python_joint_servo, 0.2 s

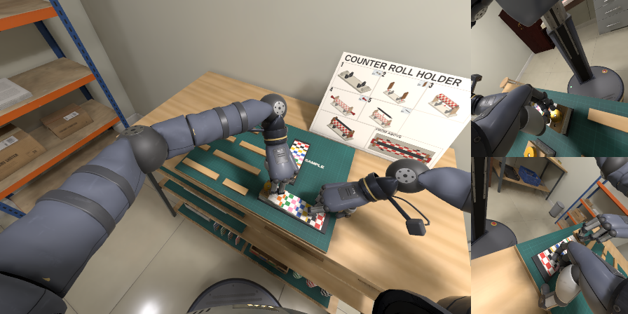R joints 93 87 -122 125 111 -44 -67, 323 -274 25, 0 2 -100, 8 100 2, 34, tips 15 13 110, 15 82 111, 7 43 74, -10 40 66, -21 39 60. L joints 76 -7 -86 62 112 -94 -98, 406 -127 69, -1 -1 -100, 98 21 -1, 0, tips 7 -50 117, 24 -60 125, 7 -54 123, -10 -43 56, -22 -41 51. Torso joints 715. Base. Head -3 51. Camera 124 -5 561, 63 -4 -78, -6 -100 0
right.servo_j([1.628, 1.517, -2.130, 2.173, 1.938, -0.766, -1.166])
right.gripper.move(0.034)
right.move_thumb(0.015, 0.013, 0.110)
right.move_index(0.015, 0.082, 0.111)
right.move_middle(0.007, 0.043, 0.074)
right.move_ring(-0.010, 0.040, 0.066)
right.move_little(-0.021, 0.039, 0.060)
left.servo_j([1.318, -0.126, -1.494, 1.082, 1.949, -1.645, -1.715])
left.gripper.move(0.000)
left.move_thumb(0.007, -0.050, 0.117)
left.move_index(0.024, -0.060, 0.125)
left.move_middle(0.007, -0.054, 0.123)
left.move_ring(-0.010, -0.043, 0.056)
left.move_little(-0.022, -0.041, 0.051)
torso.move(0.715)
base.move(0.000, 0.000, 0.000)
head.move(-0.059, 0.891)

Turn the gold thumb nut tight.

right.servo_j([1.622, 1.506, -2.138, 2.166, 1.918, -0.763, -1.155])
right.gripper.move(0.033)
right.move_index(0.015, 0.080, 0.112)
left.servo_j([1.318, -0.127, -1.495, 1.073, 1.946, -1.650, -1.720])
left.move_thumb(0.017, -0.062, 0.113)
left.move_index(0.021, -0.043, 0.119)
left.move_middle(0.005, -0.041, 0.118)
left.move_ring(-0.011, -0.042, 0.056)
left.move_little(-0.021, -0.041, 0.051)
